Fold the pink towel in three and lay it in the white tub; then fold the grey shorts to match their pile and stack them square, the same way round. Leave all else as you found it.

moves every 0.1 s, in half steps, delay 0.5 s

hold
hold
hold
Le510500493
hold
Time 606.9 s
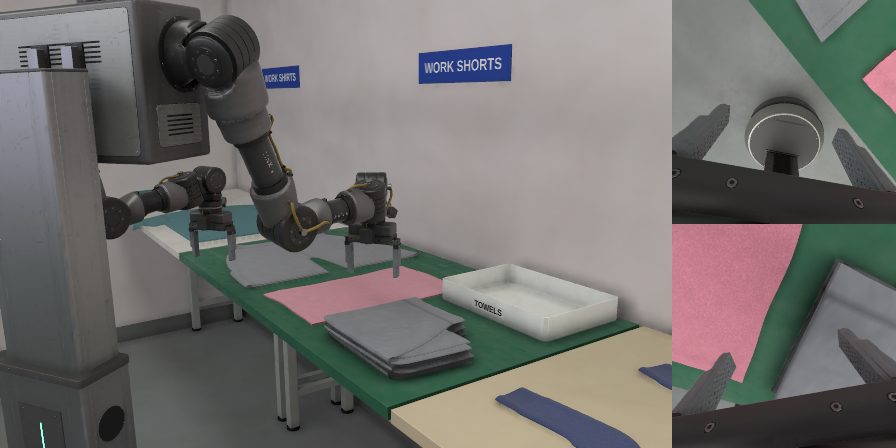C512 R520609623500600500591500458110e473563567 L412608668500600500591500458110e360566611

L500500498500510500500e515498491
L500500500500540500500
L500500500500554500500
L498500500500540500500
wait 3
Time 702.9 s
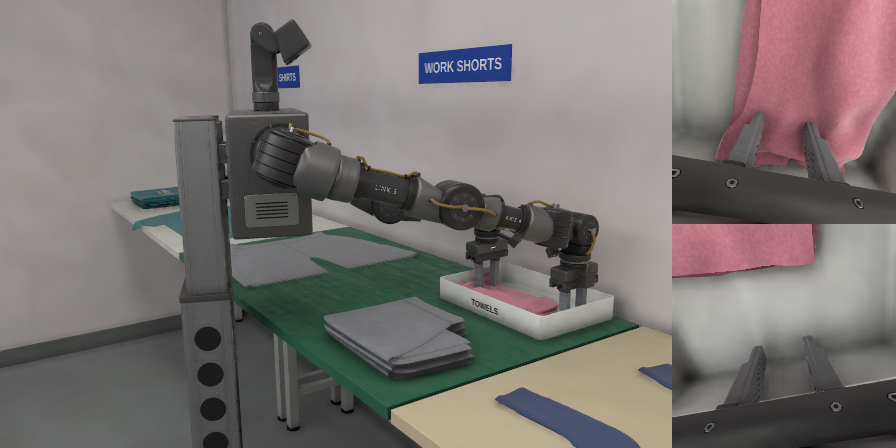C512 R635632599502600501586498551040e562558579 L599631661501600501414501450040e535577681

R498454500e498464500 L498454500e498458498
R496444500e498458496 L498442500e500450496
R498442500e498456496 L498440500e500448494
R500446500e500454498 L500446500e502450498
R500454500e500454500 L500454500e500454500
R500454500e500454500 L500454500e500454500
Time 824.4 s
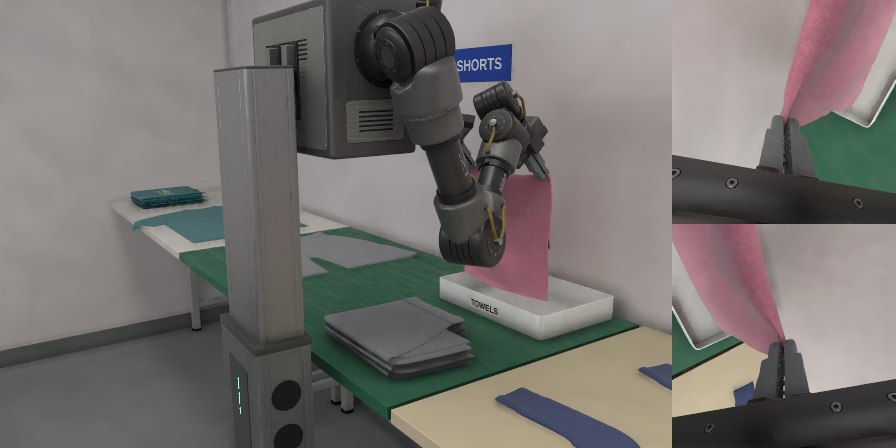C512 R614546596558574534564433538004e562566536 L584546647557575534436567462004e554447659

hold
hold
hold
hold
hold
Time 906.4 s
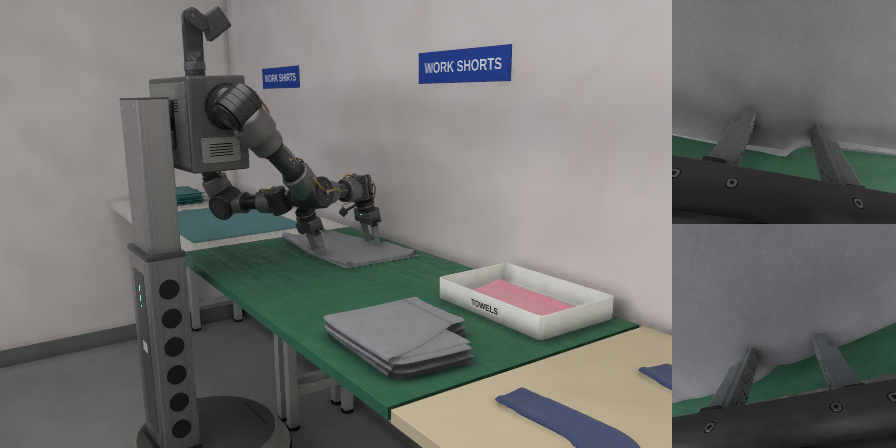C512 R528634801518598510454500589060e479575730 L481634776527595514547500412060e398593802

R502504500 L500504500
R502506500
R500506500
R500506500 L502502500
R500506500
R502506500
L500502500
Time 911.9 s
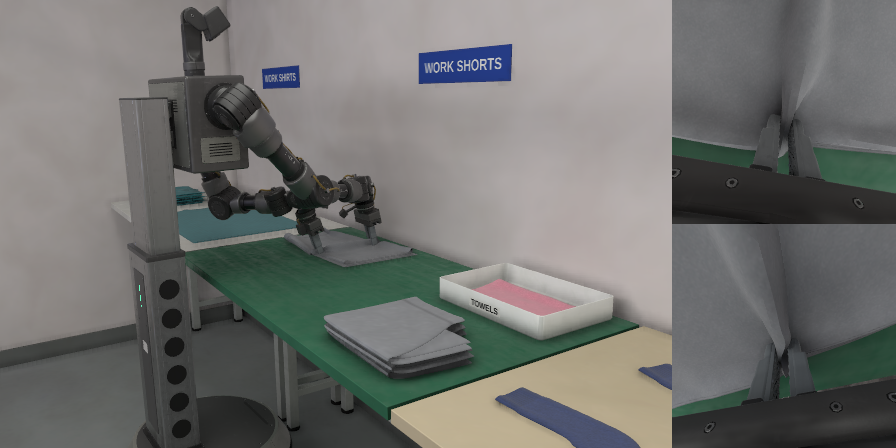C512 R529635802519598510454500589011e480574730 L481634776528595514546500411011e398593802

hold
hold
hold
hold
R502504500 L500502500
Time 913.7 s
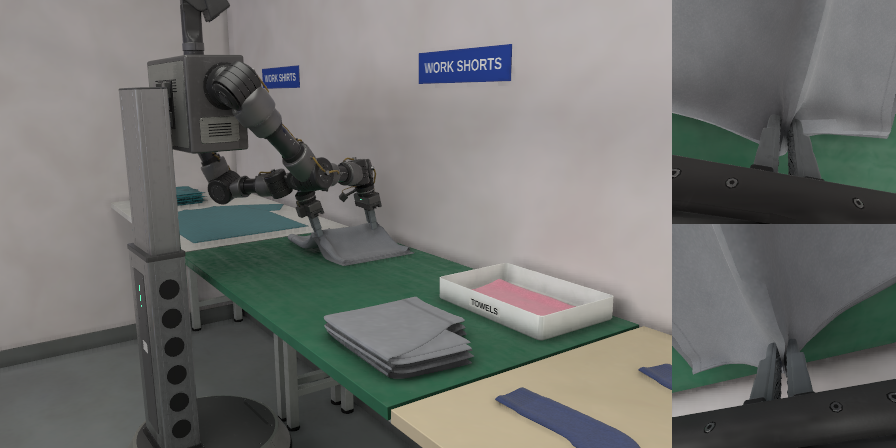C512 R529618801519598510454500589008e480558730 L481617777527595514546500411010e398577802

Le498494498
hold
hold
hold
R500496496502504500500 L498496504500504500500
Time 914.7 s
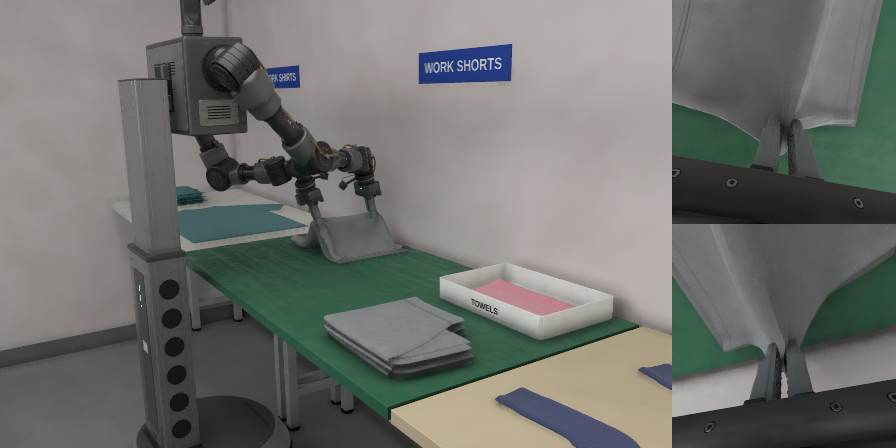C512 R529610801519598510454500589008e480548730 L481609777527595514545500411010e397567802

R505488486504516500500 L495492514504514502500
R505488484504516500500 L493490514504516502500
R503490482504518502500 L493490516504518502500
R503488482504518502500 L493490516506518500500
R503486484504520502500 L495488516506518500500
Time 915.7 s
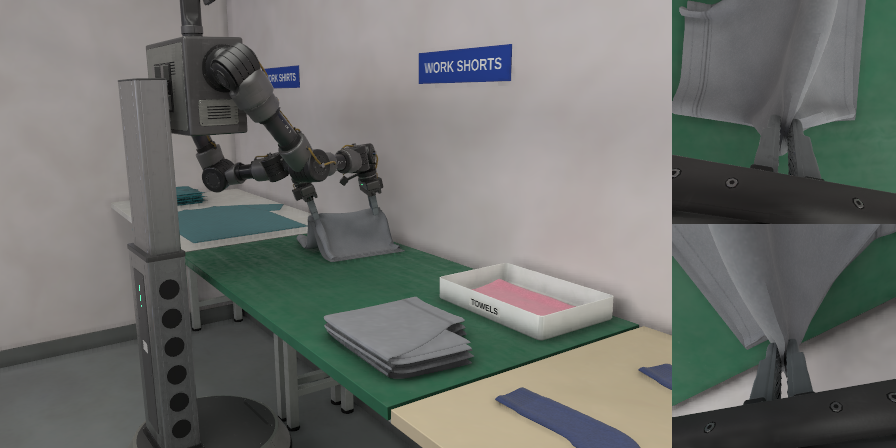C512 R531605794519598511478493597008e477553725 L479605783530595514522507403010e392569806

R501482482510522499500 L497482522510520499500
R499480484510522499500 L497482522510520499500
R497480482510520499500 L499480522510520499500
R497478482510522499500 L499480522510522499500
R497478482510522499500 L501478524510522499500e497498516
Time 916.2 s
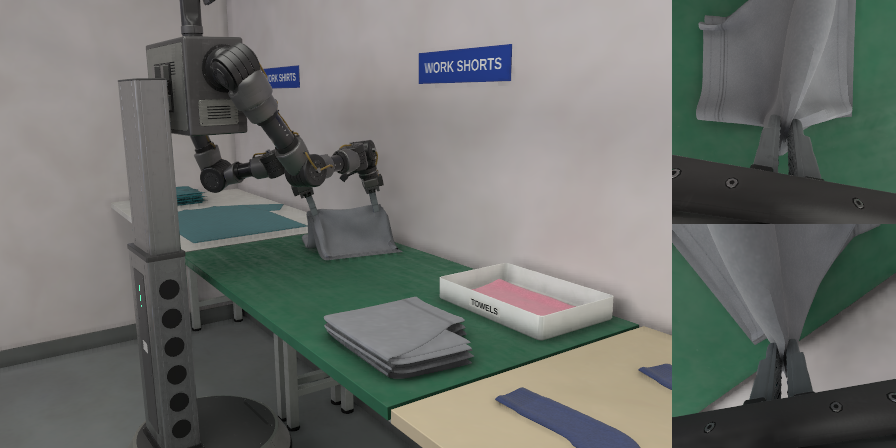C512 R531601790521597513495487599008e474557722 L478602787531594514506513401010e390569807

R495476482510522499500 L501478524510522501500
R493478482510522499500 L503476522510520499500
R495476484510522499500 L503476522512520499500
R495476484510522499500 L503474522512522499500
R493474484510522499500 L505474522512522499500
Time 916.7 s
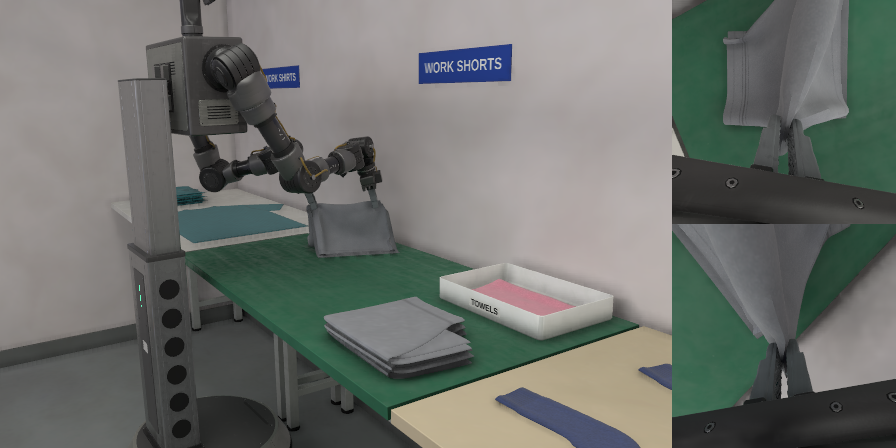C512 R531596786525595518512479597008e470561717 L478597793535592516488521403010e389569810

R493474484510522499500 L505474522510522499500
R491472485510522497500 L507472522512520499500
R493470486512522495500 L507472522512520499500
R491470485510522495500 L509470521512520497500
R491472485510522495500 L509470521512520497500
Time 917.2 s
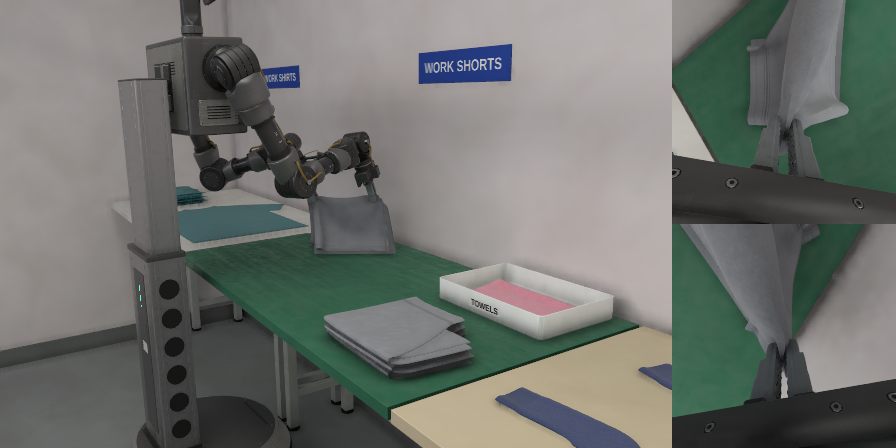C512 R529591782529593521529470591008e467564713 L478591798538591517471530409010e388569812

R491470485510522495500 L509468521512518497500
R491470485510520495500 L511468523512518499500
R491470487510520497500 L511468521512518499500
R491470487510520497500 L513468521512520499500
R493468488508520496500 L513468519512518497500
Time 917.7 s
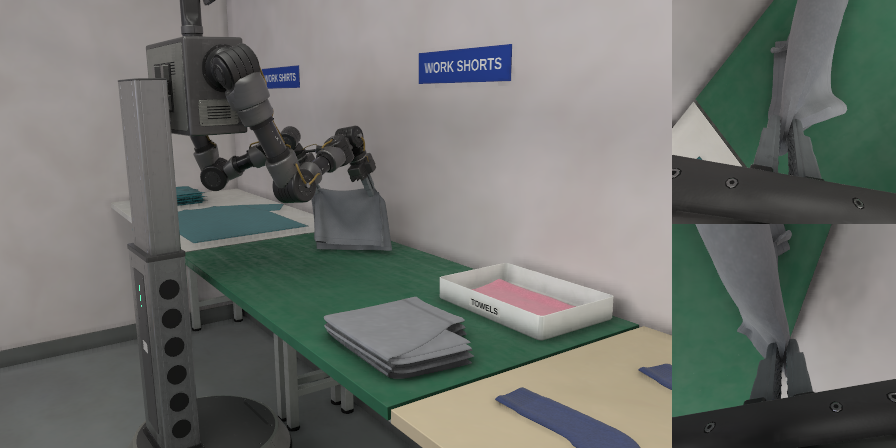C512 R527585779536590523542462582008e467565708 L480585803543588519458538417010e389569813

R492468492508518494500 L513468519512518497500
R492470494508518494500e537486476 L511470519510516497500
R490472493508518494500 L513472519510516499500
R492470494506518494500 L513472517508514496500
R492472494506516494500 L513470517510514497500
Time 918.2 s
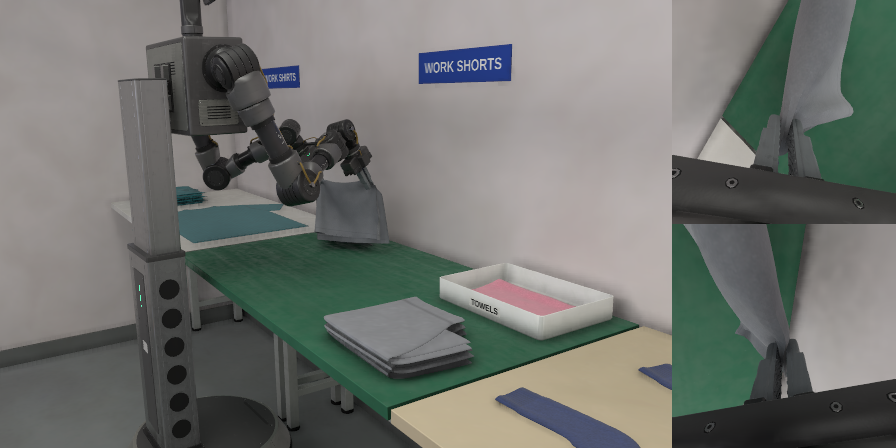C512 R525577775544587524555453569008e471565700 L483577809548585520446547430010e391568813

R492472496506516496500 L513472517508514496500
R490474497506514496500 L513472517508512496500
R492472498504514496500 L513474515506512496500
R494474498504514496500 L511474513508510496500
R494476498504512496500 L511476513506510496500
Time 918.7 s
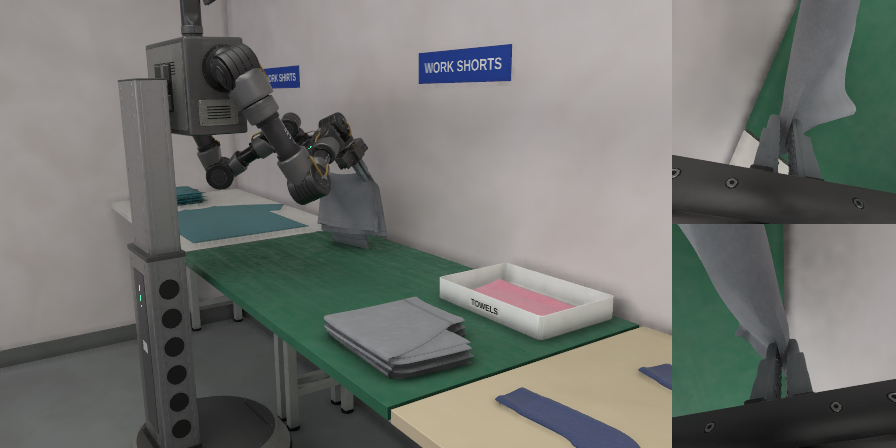C512 R523570774552583522561446558008e480561695 L486570813553582520439554442010e393567811

R494478498504512496500 L511478513506510496500
R494480500504510496500 L511480511504508496500
L506486506504504498500
hold
R498498500
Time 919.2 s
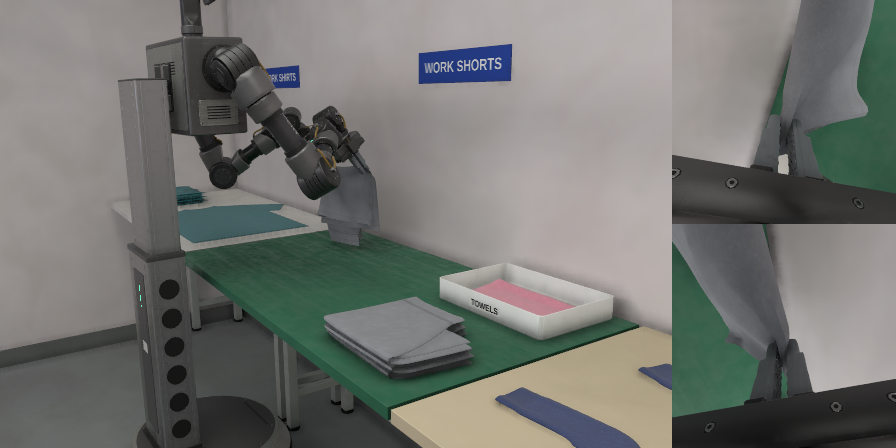C512 R522564773557580519566442548007e486557695 L490564816557580520435559452010e396567809

hold
hold
hold
hold
L500500500
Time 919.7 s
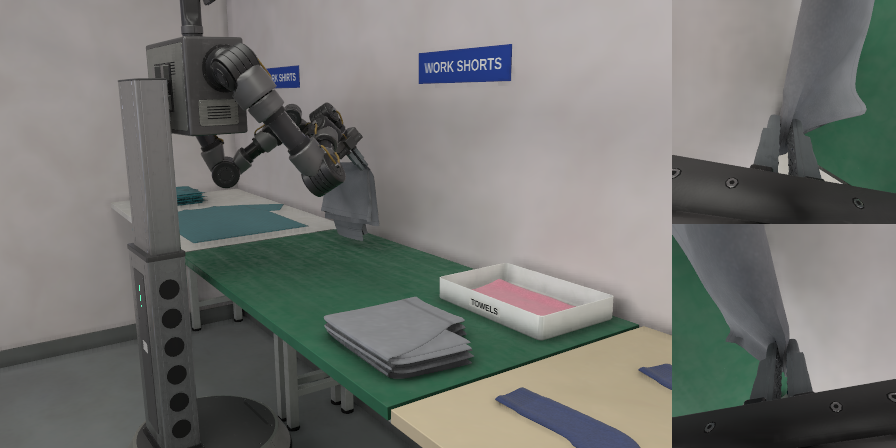C512 R521562773559579518567440544007e489556695 L491562818559579520434560456010e398566807

hold
hold
hold
hold
hold
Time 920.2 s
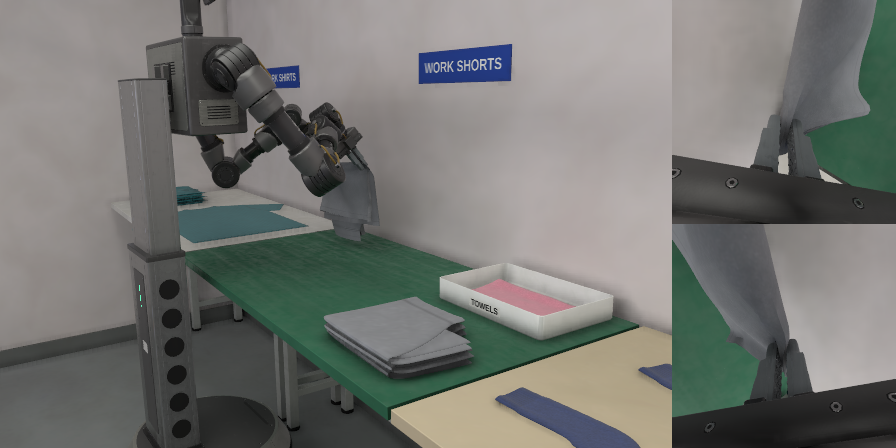C512 R521561773559579518567440544007e489556695 L491562818559579520434560456010e398566808

hold
hold
R506494502502502498500 L504494502
R512490507 L512488507502500500500
R517484511502500498500 L517484511
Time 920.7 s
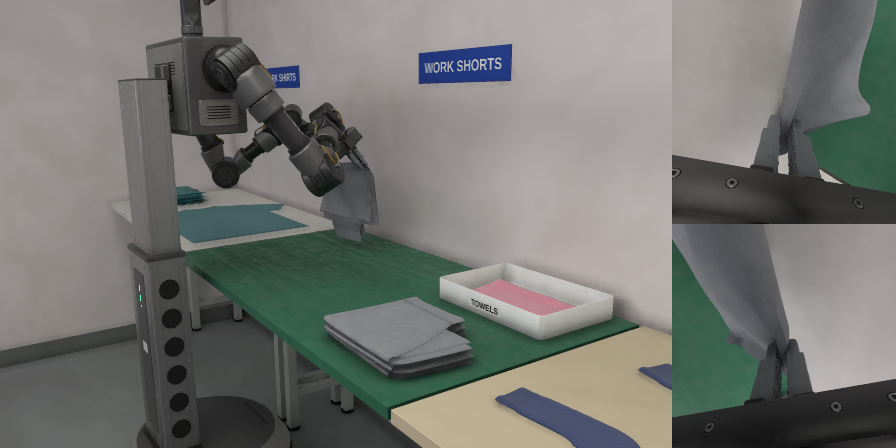C512 R521561773559579518567440544007e489556695 L491562818559579520434560456010e398566808

R519484513 L521484513504500500500
R521482515502500498500 L523482513
R523480515 L523480515504498498500
R523480515504500496500 L523480513504498498500
R521480513 L521482513
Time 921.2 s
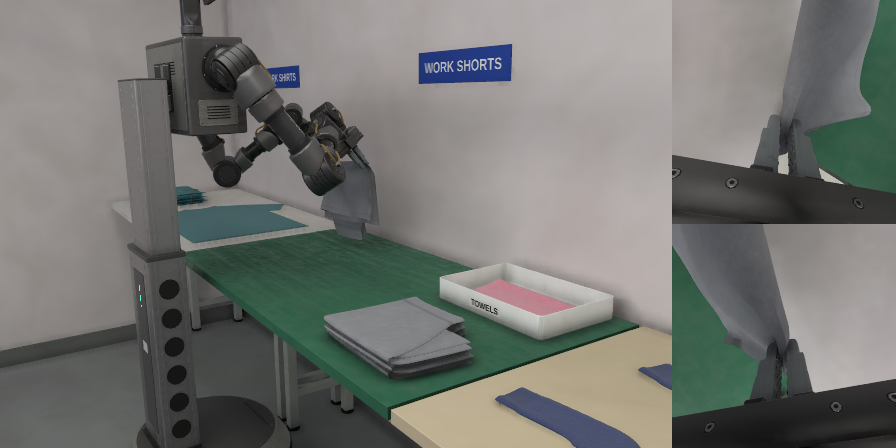C512 R522560774559578518567439543007e489555696 L493560819559579520434561456010e399566808

R517484511 L519482511
R516486509502500498500 L516486509502500500500
R510492507 L510490507
hold
hold
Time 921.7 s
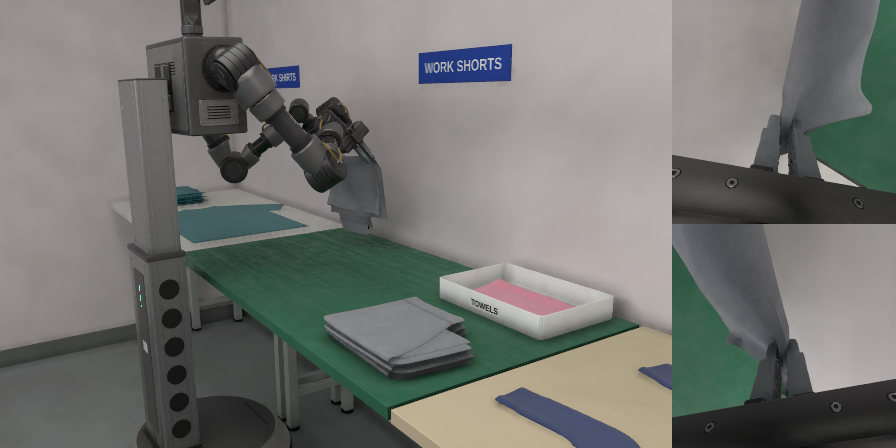C512 R528556778561577520565437542007e491553700 L499556823559578523435562457010e406562811

hold
R498498498
hold
hold
hold
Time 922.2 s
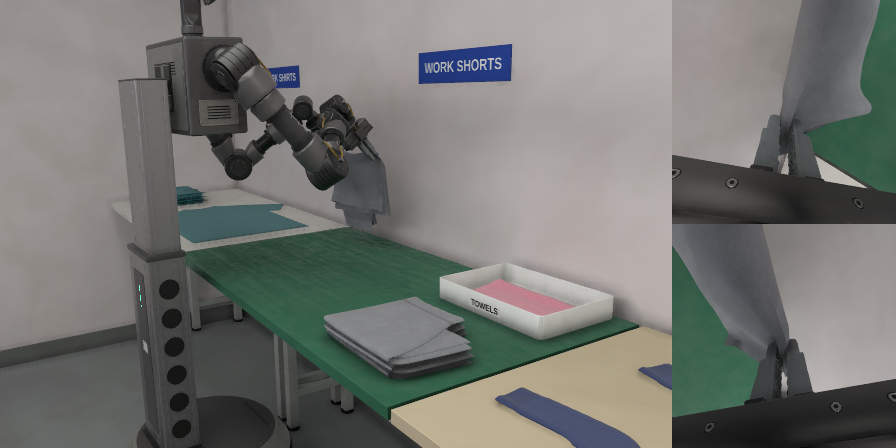C512 R530554779561576521565437542007e491552702 L501554824559577524434563458010e409560812

B498500503
B495500508
B490500516
B485500524
R494496500 L494496500 B481499531
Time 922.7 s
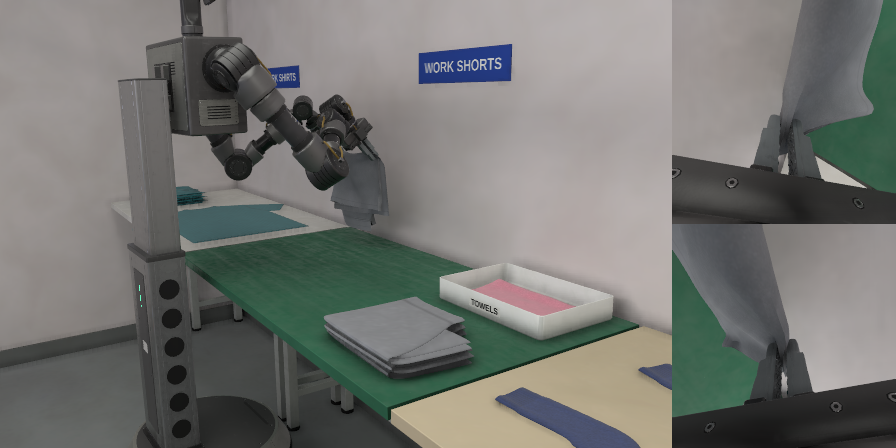C512 R530554779561576521565437542007e491553702 L501554824559577524434563458010e409560812

L492496500 B477499538
R496496502 B472499544
B468499550
L496496498 B465498556
R496498498500498500500 B461498563
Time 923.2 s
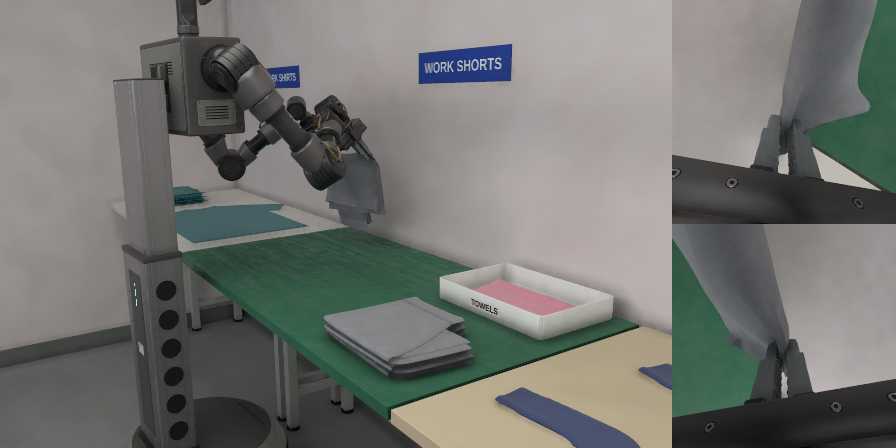C512 R522554785560576525562437546007e488553705 L490554828557578527437562453010e398560810

L496498500 B457497568
L496498498502498498500 B455497571
L496498498 B453497574
R500498498 B449496578
R500498498 B448496582
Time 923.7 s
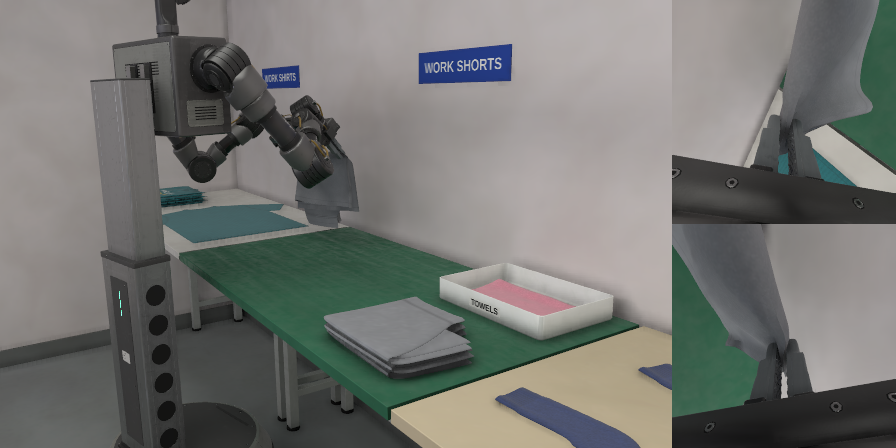C512 R499554799555577534554437556007e480552713 L460554836552578536446562444010e376560804

L498496496 B447496584
L498496496500500500500 B446496584
B445495587
L500498498 B445495588
B446495586
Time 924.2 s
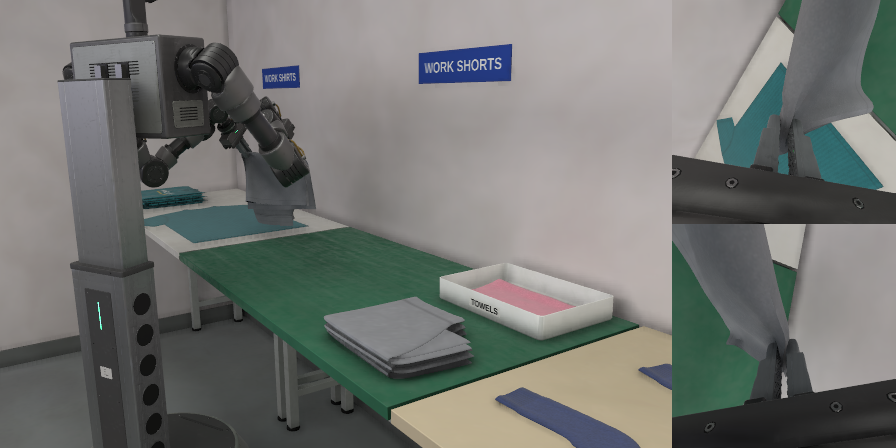C512 R451554813541577549534437570007e457553726 L404554836538577551466563430010e329560778

B445495585
R502498498 B446495583
B448496580
B450496578
L504500500 B451496577
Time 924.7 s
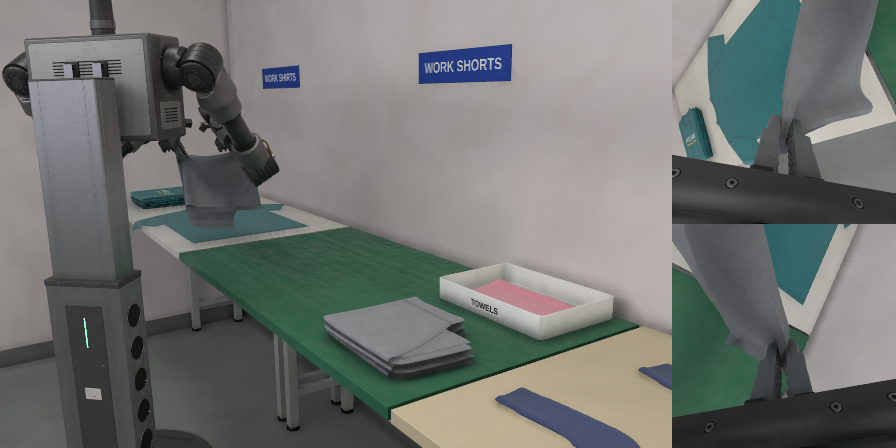C512 R400554811524577560510437577007e433553730 L347554818520577560490563423010e296560740

B454496572
B458497566
B460497562
R504500502 L504500502 B463497557
B467498551
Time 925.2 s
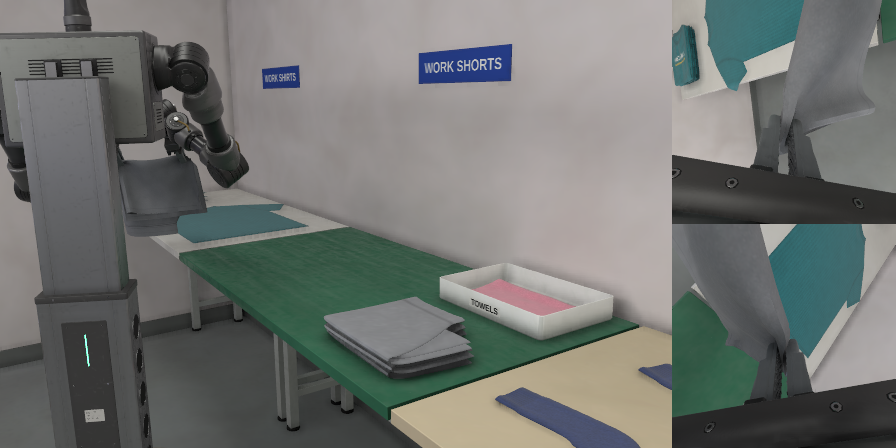C512 R355554794505577564487437577007e410553727 L302554785502577564513563423010e276560695

B472498544
B476498537
R502500502 L502500504 B479498531
R502500502 B484499523
B489499516
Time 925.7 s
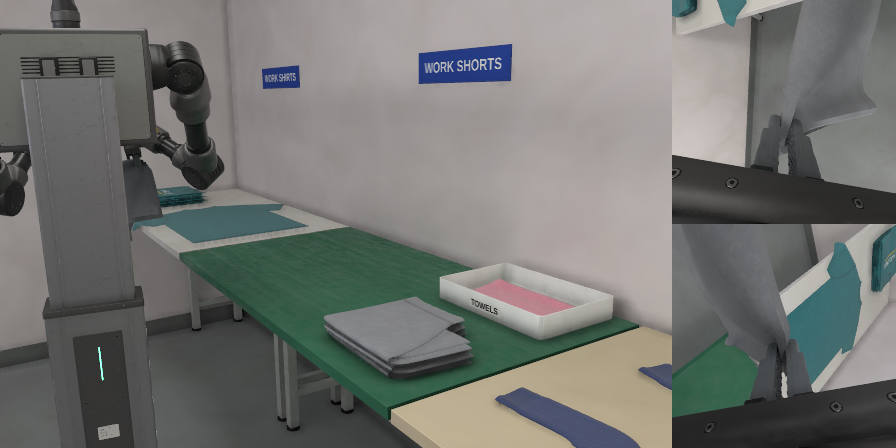C512 R326554773491577564470437572007e395553720 L276554752487577563530563428010e270560659

R504500502 L504500502 B494499510
B497499505
B494499503
L498500502500502500500 B486499502
B477499500
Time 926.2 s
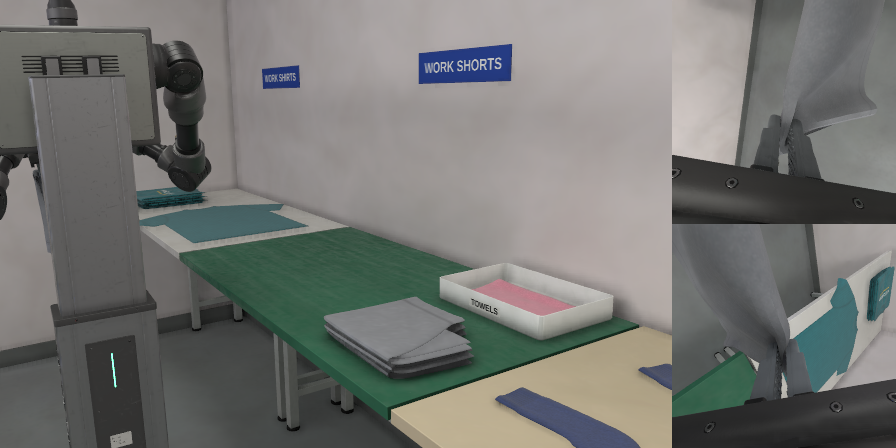C512 R314554761484576562463437568007e388553716 L267554735481577561537563432010e271560642

B468499496
R507492490 B460500493
B452500491
B446500492
B440501493
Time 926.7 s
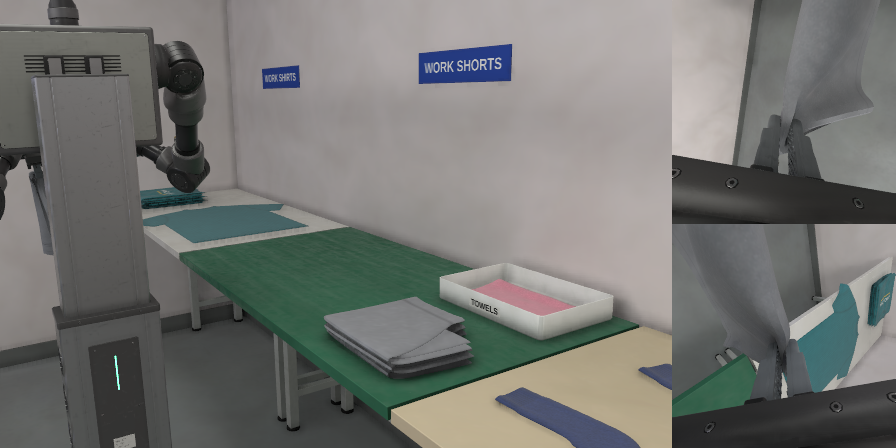C512 R313555758483577562461437568007e388553713 L266555731480577560538563432010e272560638

B435501493
B432501495
B429501496
B426502496
B427502497
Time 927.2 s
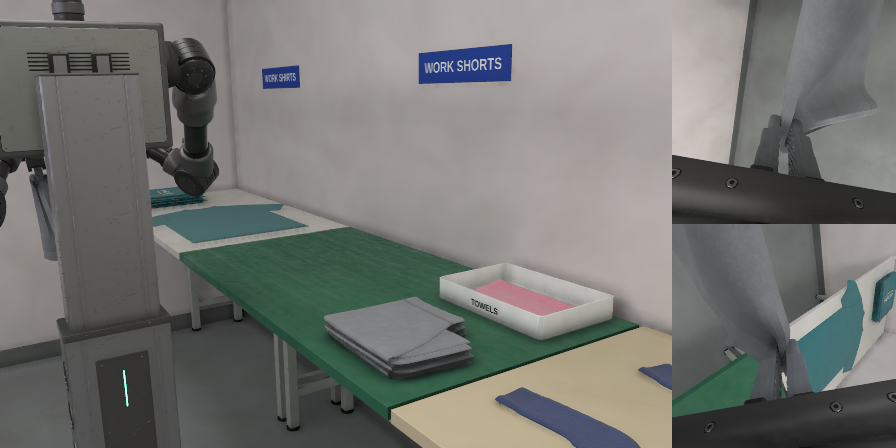C512 R327554733483577562461437568007e402553689 L280555707480577560538563432010e286560613

B427502499
B429501501
B433501502
R498500500 B437501502
B443501501
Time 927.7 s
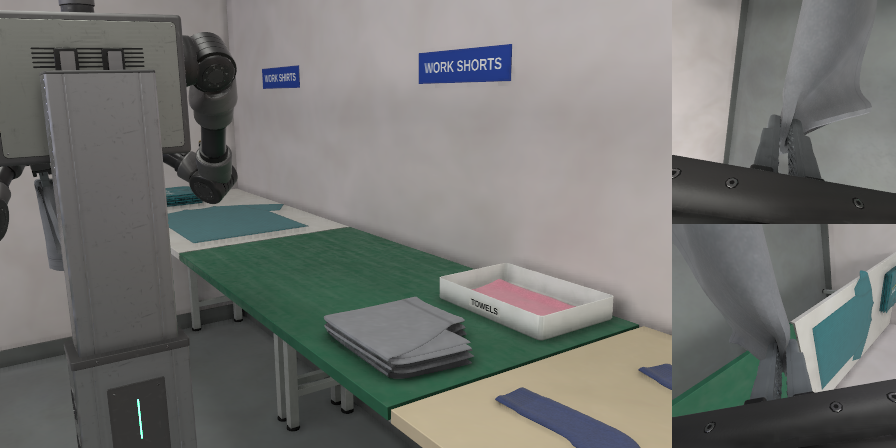C512 R346554701483577562462437568007e421553656 L300554675480577561538563432010e305560581

B449501502
B457501502
B464501502
B472501503
B481501503
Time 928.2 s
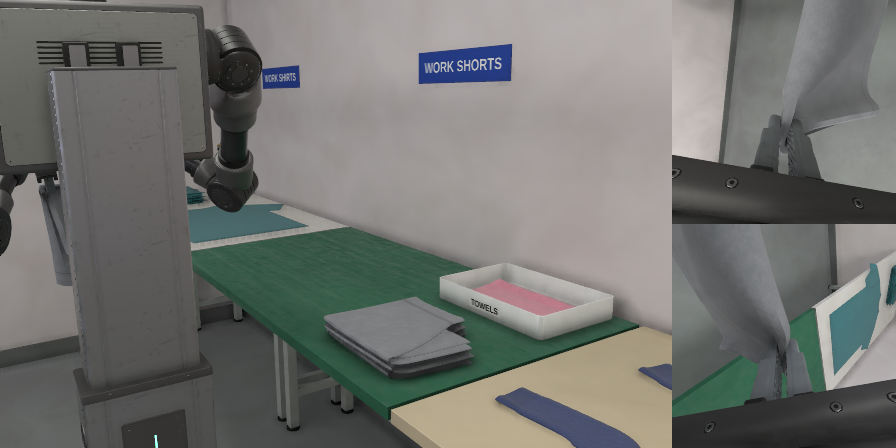C512 R363554670483577562462437568007e438553626 L317554645480577561537563432010e322560551

B490501502
B497501499
B501501493
B502501484
B502501475
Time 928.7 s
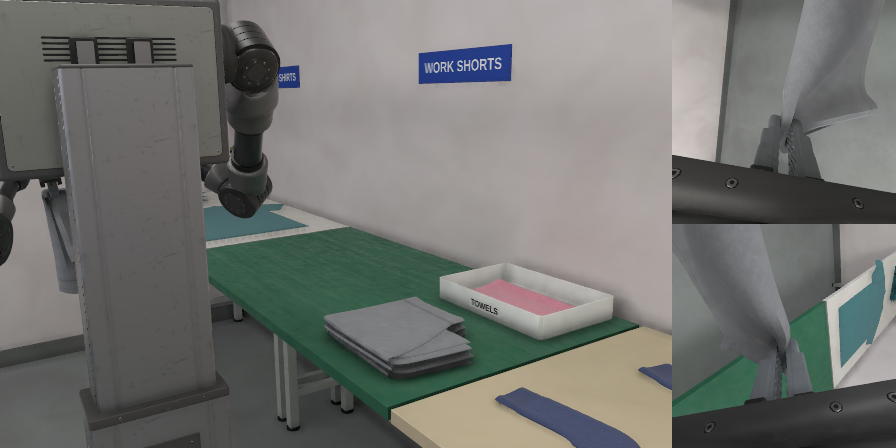C512 R371554655483576562462437567007e446553611 L325554629480577561538563432010e330560536

R506498498 B502501468
B502501462
L504498500 B503501456
B504501449
B504501443
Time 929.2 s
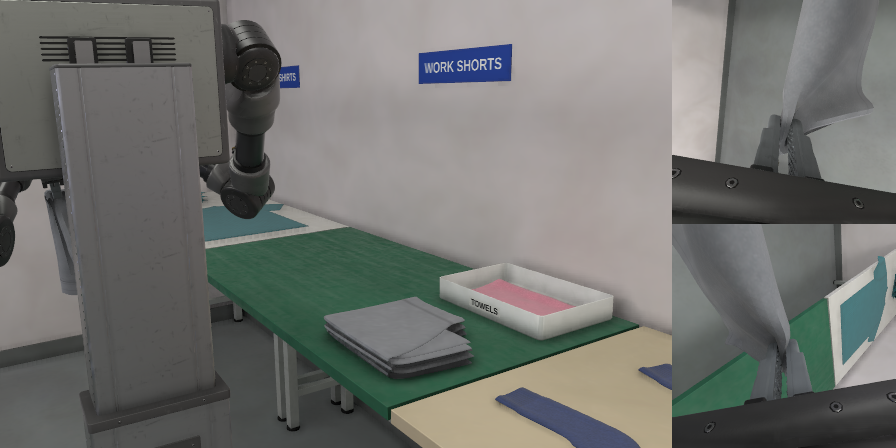C512 R376554657485577562464437569007e449553610 L329554632483577561535563431010e331560538

R502498500500502500500 B505501437
B505501433
R504498498 B506501428
B506501423
B506500419
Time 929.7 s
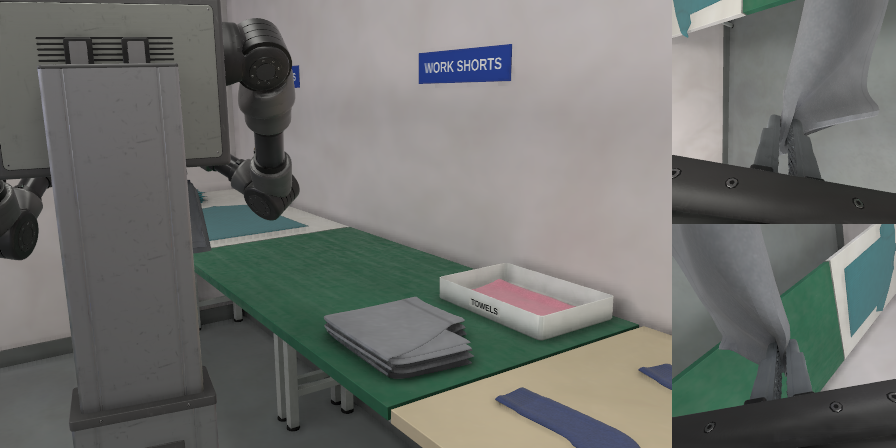C512 R401554662496577564476437574007e466553603 L351554646493577563524563426010e337560553

L502500500 B506500416
R502498498 B507500413
B507500411
B507500410
R500498498 B507500410
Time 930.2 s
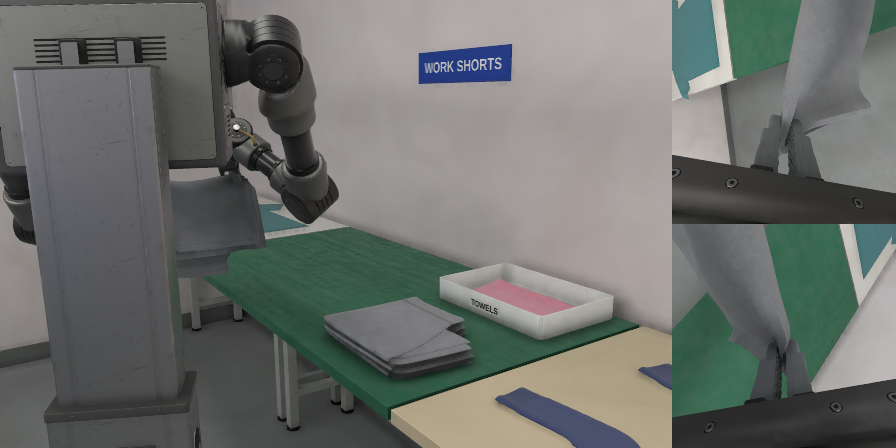C512 R442554661513577563497437578007e489553588 L388554659509577563504563422010e351560573

B507500410
B507501411
B507501412
B507501415
B507501417
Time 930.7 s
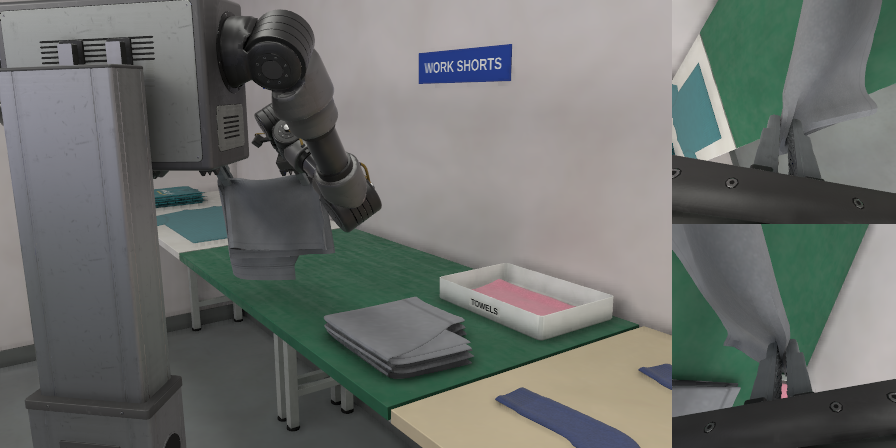C512 R488554647532577556521437575007e510553563 L437554661528577557479563425010e374560591

B507501420
B506501424
B506501430
B505501436
L496498500 B505501441
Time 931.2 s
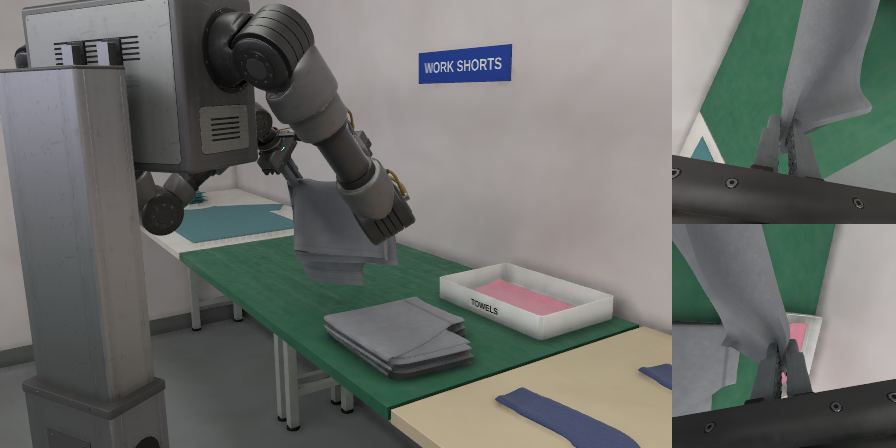C512 R526554621547577544542437565007e522553534 L482554650544577546458563435010e401560601

R496498502 B505501447
B504501455
L498498502 B504501461
B503501469
B503501477
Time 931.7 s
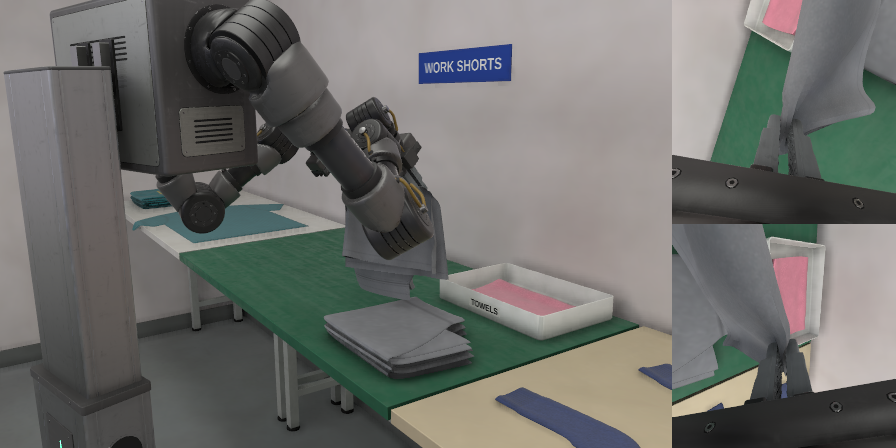C512 R550554592556577531557437553007e525553509 L514554631554577534443563447010e424560603

R498498502 B502501484
R498498504 L496500504 B501501492
hold
hold
hold
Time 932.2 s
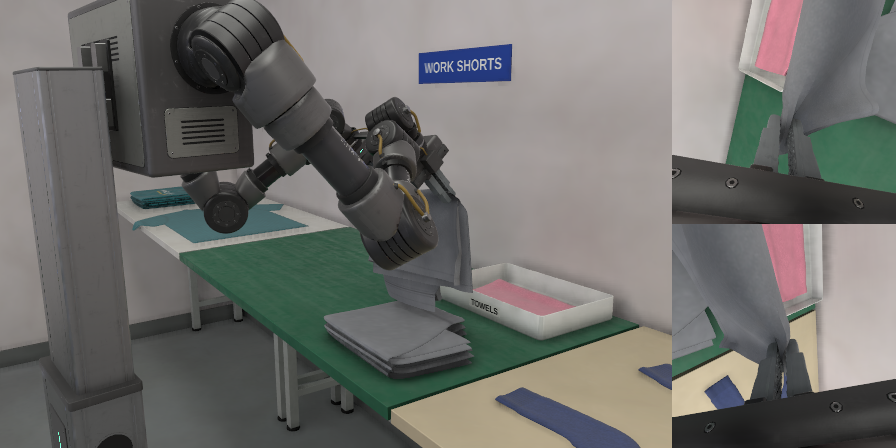C512 R560554574560577524563437545007e524553495 L529554617558577527437563455010e436560602

hold
L500498498
hold
hold
hold
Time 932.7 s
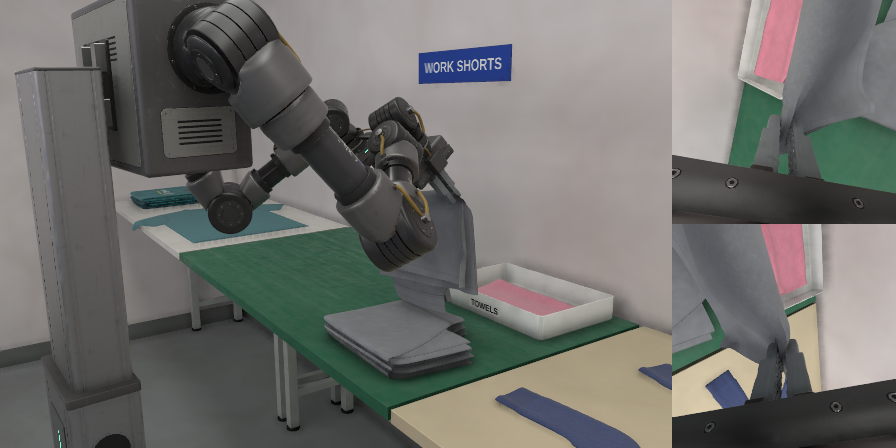C512 R561554573560577523564437544007e524553494 L530554616558577526436563456010e437560601

B500500500
hold
hold
hold
hold
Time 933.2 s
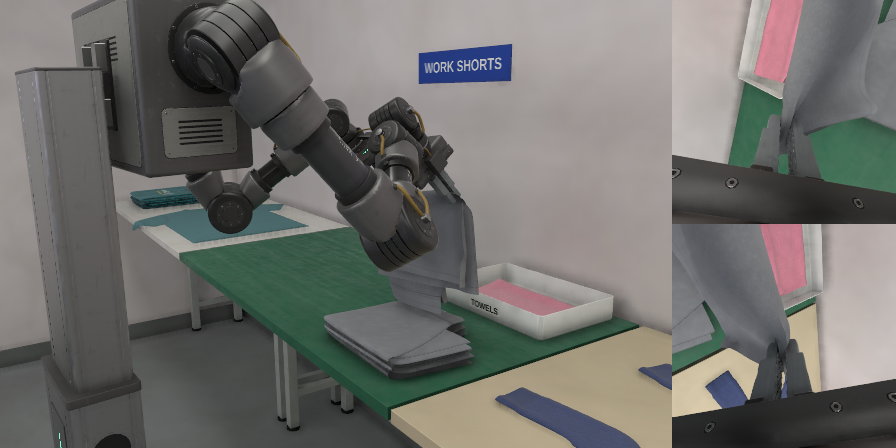C512 R561554573560577523564437544007e524553494 L530554616558577526436563456010e437560602

hold
hold
hold
hold
hold
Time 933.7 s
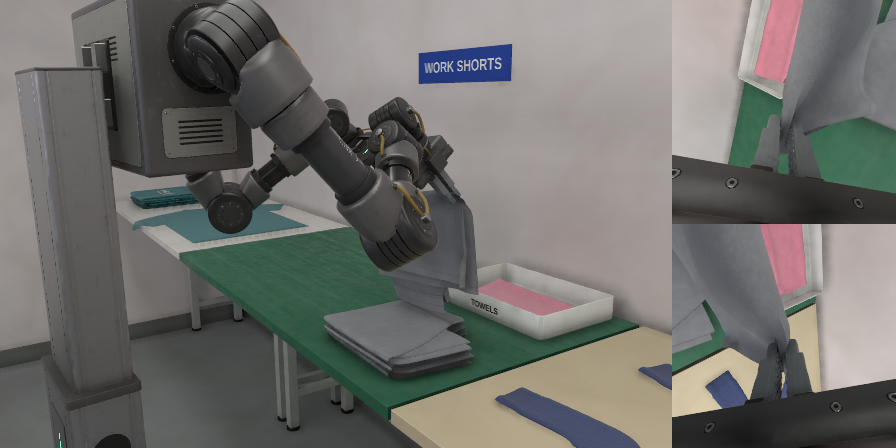C512 R561554573560577523564437544007e524553494 L530554616558577526436563456010e437560602

hold
hold
hold
hold
hold
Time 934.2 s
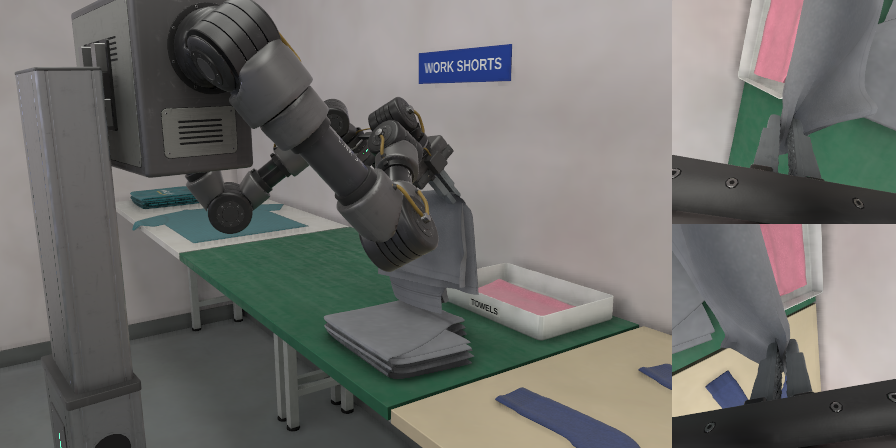C512 R561554573560577523564437544007e524553494 L530554616558577526436563456010e437560602

hold
hold
hold
hold
hold
